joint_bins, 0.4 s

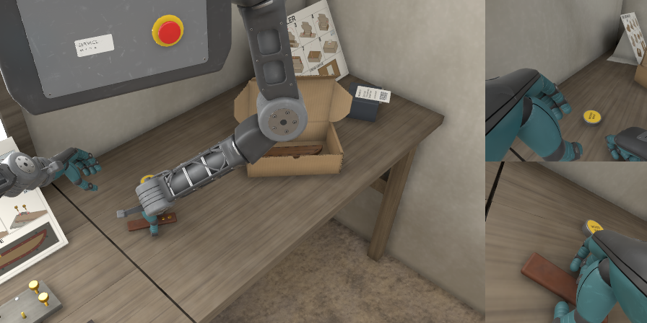R joints -14 15 -64 76 -51 -57 103, 179 -51 -3, 0 0 -100, 98 -18 0, 31, tips 16 15 107, 16 78 108, 6 44 74, -10 41 66. L joints -32 32 -30 109 54 -15 -11, 234 59 163, -6 -57 -82, -93 34 -16, 44, tips 15 -17 124, 21 -77 126, 4 -76 126, -12 -76 121. Torso joints 651. Base. Camera -716 141 966, 68 -35 -65, -45 -89 1

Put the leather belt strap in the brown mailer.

128 128 128 127 128 128 129 65 128 131 127 128 124 128 128 128 128 128 128 128 128 128 128 128 128 128 128 116 128 128 128 128 128 128 128 128 128 128 128 128 128 128 128 128
